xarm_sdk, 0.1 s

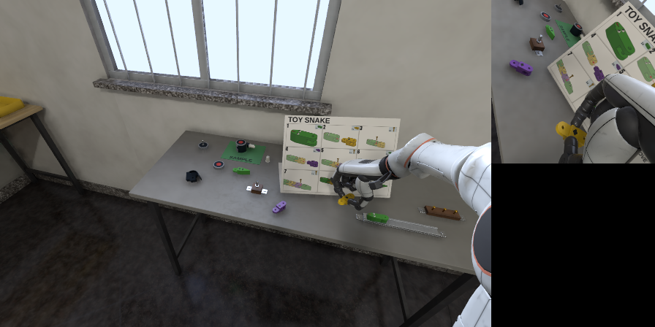R 634 66 92, -2 -3 -100, 68 74 -4, 6, tips 25 46 154, 25 83 157, 9 64 89, -15 61 80, -31 59 72. Base. Camera 21 187 678, 73 28 -63, 36 -93 0
arm.set_servo_cartesian([634.4, 66.1, 92.2, -177.7, 0.4, 137.4])
arm.set_gripper_position(40)
arm.move_thumb(24.7, 46.1, 154.2)
arm.move_index(25.4, 83.1, 156.5)
arm.move_middle(9.3, 64.5, 88.7)
arm.move_ring(-14.6, 60.5, 79.5)
arm.move_little(-31.0, 59.0, 72.3)
base.move(0.0, 0.0, 0.0)

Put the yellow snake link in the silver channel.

arm.set_servo_cartesian([645.5, 18.7, 94.3, -176.3, 0.9, 128.4])
arm.set_gripper_position(0)
arm.move_thumb(25.4, 52.9, 151.2)
arm.move_index(26.5, 76.0, 153.2)
arm.move_middle(9.3, 64.5, 88.6)
arm.move_ring(-14.9, 61.0, 78.9)
arm.move_little(-30.3, 58.9, 72.5)
base.move(0.1, -0.1, 0.0)
